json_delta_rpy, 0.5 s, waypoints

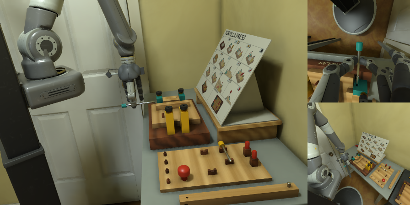R 370 -39 83, -7 -10 -99, 55 82 -12, 2, tips 0 -14 176, 30 94 176, 0 11 178, -30 95 176. Base. Camera -100 -926 461, 51 78 -36, 81 -58 -11

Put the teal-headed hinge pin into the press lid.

{"arm": {"position": {"x": 5.5, "y": -4.2, "z": -0.4}, "rotation": {"roll": 0.7, "pitch": 0.7, "yaw": -0.1}, "grip": 0.00, "thumb": {"thumb_x": 0.0, "thumb_y": 11.1, "thumb_z": -4.8}, "index": {"index_x": 0.0, "index_y": 0.0, "index_z": 0.6}, "middle": {"middle_x": 0.0, "middle_y": -16.7, "middle_z": -7.5}, "ring": {"ring_x": 0.0, "ring_y": -0.4, "ring_z": 0.2}}}
